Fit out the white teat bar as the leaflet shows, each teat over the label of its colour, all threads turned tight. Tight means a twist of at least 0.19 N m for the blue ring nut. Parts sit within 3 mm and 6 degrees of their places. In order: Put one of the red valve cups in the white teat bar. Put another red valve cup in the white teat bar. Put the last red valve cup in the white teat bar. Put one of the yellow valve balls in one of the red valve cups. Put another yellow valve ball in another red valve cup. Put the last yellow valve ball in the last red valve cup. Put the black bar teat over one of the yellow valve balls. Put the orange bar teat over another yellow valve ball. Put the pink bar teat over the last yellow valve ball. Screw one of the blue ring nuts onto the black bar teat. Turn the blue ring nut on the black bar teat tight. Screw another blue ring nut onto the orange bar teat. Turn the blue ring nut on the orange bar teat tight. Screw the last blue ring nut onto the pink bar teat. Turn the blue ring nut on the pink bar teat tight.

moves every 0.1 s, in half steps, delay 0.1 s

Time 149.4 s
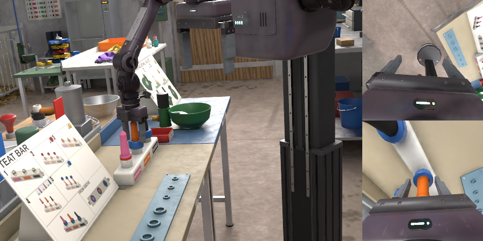C517 R443642661500600500583500444063e479510684 L507549479500600500437500577110e582468476

hold
hold
hold
R502498501
hold
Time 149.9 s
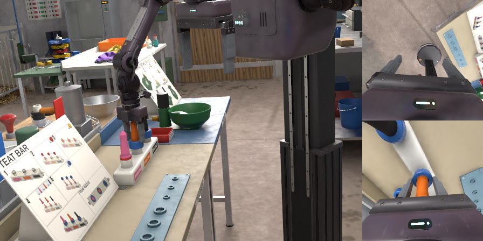C517 R444642661500600500583500444052e479510684 L507549479500600500437500577110e582468476

R502498501499506502500
R502498501499530502500
R502498501500558500500
R502498501500584500500
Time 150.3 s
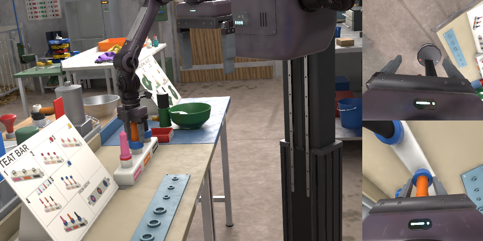C517 R444642661500600500577500436052e480510684 L507549479500600500437500577110e582468476

R502498501500600500500
R502498501500606500500
R502498501500606500500
R502498501500606500500e503510502
